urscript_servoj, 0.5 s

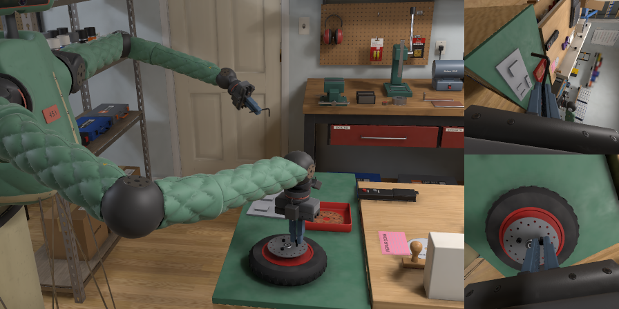R joints 78 36 -91 90 -100 81 -10, 847 -154 93, 0 0 -100, 90 -44 0, 9. L joints -10 91 -5 109 -41 26 23, 717 531 252, 63 -61 -48, 29 -40 87, 4. Torso joints 812. Base. Camera 798 -1341 809, -9 93 -37, 100 9 -4
servoj([1.3622, 0.6369, -1.5903, 1.5641, -1.7467, 1.4208, -0.1775]) # right
rq_move(235) # right
servoj([-0.1686, 1.5948, -0.0866, 1.9095, -0.7153, 0.4574, 0.4005]) # left
rq_move(245) # left
set_torso([0.812])
set_base([0.000, 0.000, 0.0000])

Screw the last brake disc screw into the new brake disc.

servoj([1.3516, 0.6346, -1.5932, 1.5583, -1.7551, 1.4115, -0.1658]) # right
rq_move(255) # right
servoj([-0.1727, 1.5905, -0.0794, 1.9083, -0.7235, 0.4604, 0.4064]) # left
rq_move(255) # left
set_base([0.000, 0.000, -0.0001])
